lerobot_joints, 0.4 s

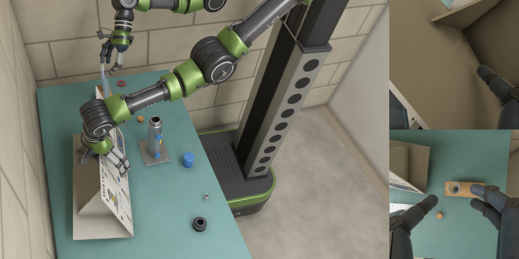R joints -11 14 89 41 -81 80, 617 -37 265, 41 10 -91, 23 -97 0, 45, tips 0 -32 145, 12 31 146, -12 31 146. L joints 13 42 39 15 -75 120, 652 373 215, -33 25 -91, 65 -64 -41, 65, tips 0 42 146, 12 -41 147, -12 -41 147. Torso joints 809. Camera 675 982 1174, -25 -58 -78, -96 25 12
{"right_j1.pos": -11.5, "right_j2.pos": 13.5, "right_j3.pos": 88.6, "right_j4.pos": 41.4, "right_j5.pos": -81.0, "right_j6.pos": 80.4, "right_grip.pos": 36, "right_thumb_x.pos": 0.0, "right_thumb_y.pos": -32.0, "right_thumb_z.pos": 145.4, "right_index_x.pos": 11.5, "right_index_y.pos": 30.5, "right_index_z.pos": 146.4, "right_middle_x.pos": -11.5, "right_middle_y.pos": 30.5, "right_middle_z.pos": 146.4, "left_j1.pos": 13.3, "left_j2.pos": 42.4, "left_j3.pos": 38.8, "left_j4.pos": 15.1, "left_j5.pos": -75.2, "left_j6.pos": 120.5, "left_grip.pos": 52, "left_thumb_x.pos": 0.0, "left_thumb_y.pos": 41.7, "left_thumb_z.pos": 145.9, "left_index_x.pos": 11.5, "left_index_y.pos": -40.9, "left_index_z.pos": 147.0, "left_middle_x.pos": -11.5, "left_middle_y.pos": -40.6, "left_middle_z.pos": 146.9, "t1.pos": 809.1}

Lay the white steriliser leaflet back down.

{"right_j1.pos": -11.5, "right_j2.pos": 13.5, "right_j3.pos": 88.7, "right_j4.pos": 41.4, "right_j5.pos": -81.0, "right_j6.pos": 80.4, "right_grip.pos": 36, "right_thumb_x.pos": 0.0, "right_thumb_y.pos": -31.8, "right_thumb_z.pos": 145.4, "right_index_x.pos": 11.5, "right_index_y.pos": 31.5, "right_index_z.pos": 146.5, "right_middle_x.pos": -11.5, "right_middle_y.pos": 31.5, "right_middle_z.pos": 146.5, "left_j1.pos": 12.1, "left_j2.pos": 37.6, "left_j3.pos": 50.7, "left_j4.pos": 10.8, "left_j5.pos": -72.6, "left_j6.pos": 136.4, "left_grip.pos": 39, "left_thumb_x.pos": 0.0, "left_thumb_y.pos": 33.7, "left_thumb_z.pos": 145.9, "left_index_x.pos": 11.5, "left_index_y.pos": -33.0, "left_index_z.pos": 147.0, "left_middle_x.pos": -11.5, "left_middle_y.pos": -32.8, "left_middle_z.pos": 146.9, "t1.pos": 809.0}
